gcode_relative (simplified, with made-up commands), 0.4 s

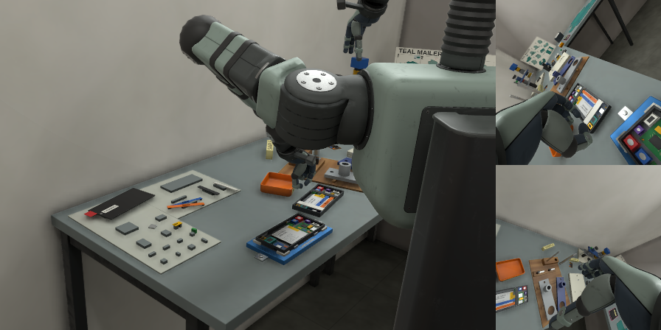R 556 11 406, 0 0 -100, 100 0 0, 81, tips 13 -10 103, 18 89 104, 3 90 105, -11 90 102. L 481 120 79, 0 0 -100, -72 69 0, 5, tips 14 -26 90, 15 -52 92, 6 -36 62, -8 -34 56. Base. Camera -673 388 618, 92 -10 -38, -9 -99 5

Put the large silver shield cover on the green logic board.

T1 G91 G1 X3.6 Y0.5 Z-1.8
T2 G91 G1 X2.7 Y0.4 Z-1.5 A0.0 B0.2 C0.0 S5.8
M100 (base) 0.2 0.0 0.0
